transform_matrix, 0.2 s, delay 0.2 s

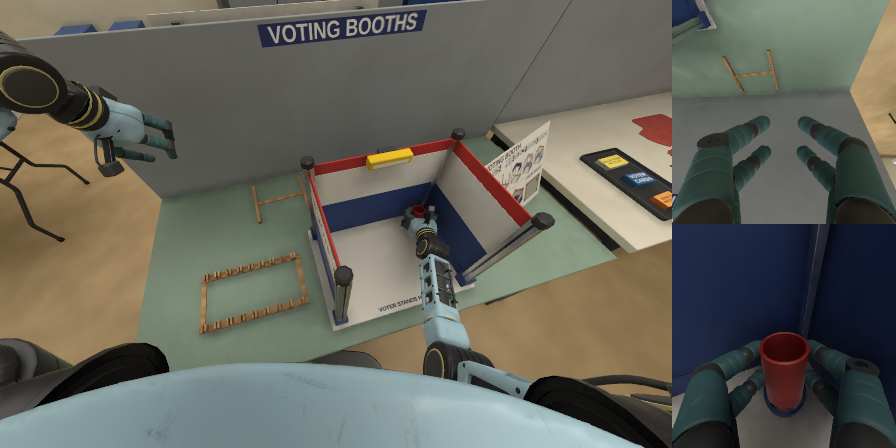R 620 -253 73, 90 -5 -44, -6 -100 0, 37, tips 19 -26 130, 19 27 131, -19 28 131, -19 -27 131. L 486 400 432, 52 8 -85, -23 97 -5, 28, tips 18 22 131, 19 -22 132, -19 -22 131, -19 22 131. Base. Camera 123 7 729, 56 4 -83, 7 -100 0
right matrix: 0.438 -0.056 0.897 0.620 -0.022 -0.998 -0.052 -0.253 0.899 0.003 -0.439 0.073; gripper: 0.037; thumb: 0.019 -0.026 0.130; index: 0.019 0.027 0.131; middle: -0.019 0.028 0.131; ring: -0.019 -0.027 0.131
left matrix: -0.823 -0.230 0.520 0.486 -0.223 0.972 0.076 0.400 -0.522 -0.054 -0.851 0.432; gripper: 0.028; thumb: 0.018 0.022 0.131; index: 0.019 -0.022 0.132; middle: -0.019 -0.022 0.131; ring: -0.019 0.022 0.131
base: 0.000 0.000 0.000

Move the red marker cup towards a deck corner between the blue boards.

right matrix: 0.303 -0.058 0.951 0.612 -0.014 -0.998 -0.057 -0.252 0.953 0.004 -0.303 0.066; gripper: 0.023; thumb: 0.019 -0.014 0.127; index: 0.019 0.007 0.125; middle: -0.019 0.005 0.124; ring: -0.019 -0.007 0.125
left matrix: -0.823 -0.230 0.519 0.486 -0.223 0.972 0.076 0.400 -0.522 -0.053 -0.851 0.432; thumb: 0.018 0.023 0.131; ring: -0.019 0.023 0.131
